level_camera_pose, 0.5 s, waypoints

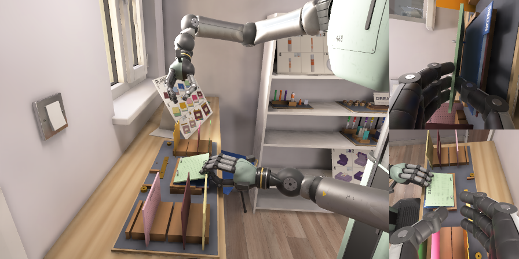R -52 206 798, -6 70 -71, -100 -1 8, 16, tips 0 -18 145, 23 16 146, 0 16 147, -23 16 146. L 39 391 613, -93 8 37, 10 99 3, 0, tips 0 7 144, 23 -8 146, 0 -8 147, -23 -8 147. Base. Camera 455, 0 38 92, 100 0 0
R487552449494570429400499508016t500500500i500500500m500500500r500500500 L510598403407508537510599503000t500500500i500500500m500500500r500500500 B500500500

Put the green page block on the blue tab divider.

R496559454495576435400500508017t500499500m500500499 L510597403t500501500i500499500m500499500r500499500
